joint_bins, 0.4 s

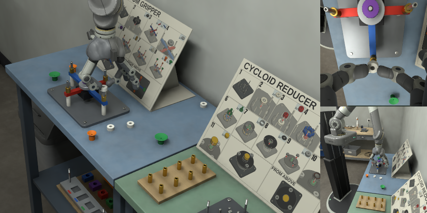R joints -28 39 -23 125 31 28 -48, 472 55 115, -2 0 -100, 96 27 -2, 14, tips 0 -21 159, 30 96 176, 0 16 160, -30 96 176. Torso joints 920. Camera 224 -1316 962, 25 80 -55, 96 -27 5

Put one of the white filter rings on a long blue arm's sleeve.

132 132 132 127 132 123 127 1 128 128 128 128 128 128 128 128 128 128 128 128 128
